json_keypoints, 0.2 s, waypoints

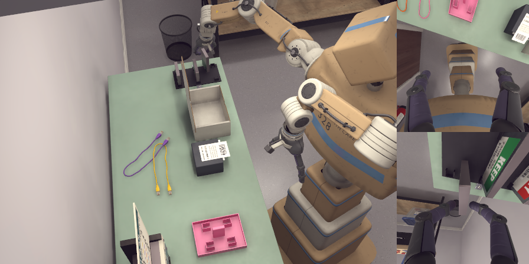R 115 -841 88, -7 -36 -93, 98 -17 0, 26, tips 0 -22 145, 0 20 146. L 284 -22 324, 0 0 -100, 0 -100 0, 126, tips 0 75 146, 0 -74 147. Base. Camera 787 438 1354, -26 -55 -80, -86 50 -7
{"right": {"points": [122.7, -797.0, 199.9, 92.0, -836.8, 88.5, 137.1, -844.8, 88.4], "thumb": [0.0, -22.1, 145.5], "index": [0.0, 20.3, 145.7]}, "left": {"points": [283.8, -22.6, 444.4, 283.5, -95.4, 324.3, 283.5, 50.7, 324.6], "thumb": [0.0, 74.6, 146.0], "index": [0.0, -74.0, 146.6]}, "base": [0.0, 0.0, 0.000]}

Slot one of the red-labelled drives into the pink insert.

{"right": {"points": [122.3, -797.3, 184.9, 94.2, -837.8, 73.6, 134.1, -844.9, 73.5], "thumb": [0.0, -19.1, 144.5], "index": [0.0, 15.3, 144.7]}, "left": {"points": [283.6, -22.4, 444.6, 283.2, -95.1, 324.3, 283.2, 51.0, 324.8]}}
